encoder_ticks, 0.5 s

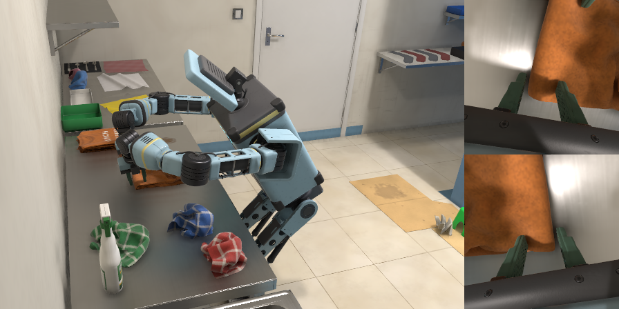R joints 123 21 -83 79 102 -93 -31, 552 -67 930, -14 17 -98, 99 1 -14, 44. L joints 129 22 -93 79 -69 83 -33, 556 55 933, -13 -25 -96, -99 0 14, 44. Torso joints 350. Base. Camera 715 1669 1887, -29 -84 -46, -95 31 3
3444,2289,1100,2951,3210,986,1699,44,3512,2298,991,2947,1268,2995,1674,44,350,0,0,2048

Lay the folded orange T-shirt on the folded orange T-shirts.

3435,2290,1098,2953,3203,993,1697,44,3502,2303,991,2951,1265,2984,1671,44,350,0,0,2048
